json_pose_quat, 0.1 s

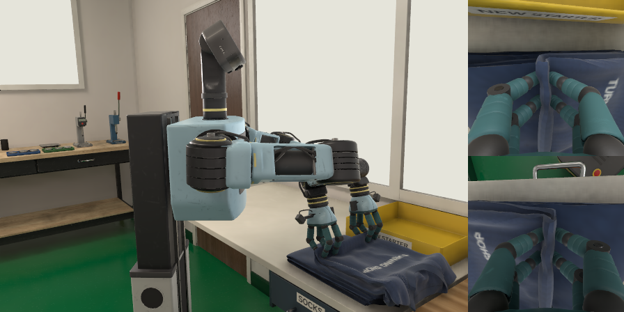R 357 99 73, 16 -21 -96, -60 76 -26, 3, tips 19 -5 130, 19 15 130, -19 10 132, -19 -10 131. L 505 213 73, 16 -20 -97, 60 -76 26, 3, tips 19 8 130, 19 -11 131, -19 -9 132, -19 10 131. Base. Camera 180 -933 532, -8 98 -16, 100 8 -3
{"right": {"position": [0.357, 0.099, 0.073], "rotation": [0.043, -0.324, 0.937, -0.126], "gripper": 0.003, "thumb": [0.019, -0.005, 0.130], "index": [0.019, 0.015, 0.130], "middle": [-0.019, 0.010, 0.132], "ring": [-0.019, -0.010, 0.131]}, "left": {"position": [0.505, 0.213, 0.073], "rotation": [0.123, 0.937, 0.326, 0.041], "gripper": 0.003, "thumb": [0.019, 0.008, 0.130], "index": [0.019, -0.011, 0.131], "middle": [-0.019, -0.009, 0.132], "ring": [-0.019, 0.010, 0.131]}, "base": [0.000, 0.000, 0.000]}

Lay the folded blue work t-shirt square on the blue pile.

{"right": {"position": [0.356, 0.100, 0.073], "gripper": 0.000, "thumb": [0.019, 0.010, 0.122], "index": [0.019, -0.005, 0.120], "middle": [-0.019, -0.017, 0.117], "ring": [-0.019, 0.014, 0.117]}, "left": {"position": [0.504, 0.214, 0.074], "rotation": [0.124, 0.936, 0.326, 0.041], "gripper": 0.000, "thumb": [0.019, -0.008, 0.122], "index": [0.019, 0.014, 0.117], "middle": [-0.019, 0.016, 0.117], "ring": [-0.019, -0.015, 0.117]}, "base": [-0.006, 0.007, 0.000]}
